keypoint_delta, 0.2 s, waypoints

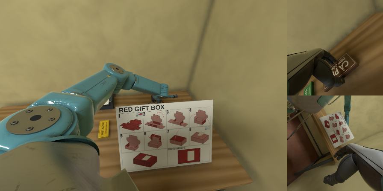R 387 470 -152, 16 93 32, -40 -24 89, 70, tips 15 4 124, 21 89 126, 4 89 125. L 87 557 615, 0 100 2, 25 2 -97, 51, tips 15 -13 124, 21 -79 125, 4 -80 125. Base. Head 51 38. Camera 596, 0 61 79, 100 0 0

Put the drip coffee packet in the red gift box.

R500501500499498505502500496t500500500i500501500m500500500 L500466500496499514504500486t503470493i499519497m500511498 B500500500 E499500
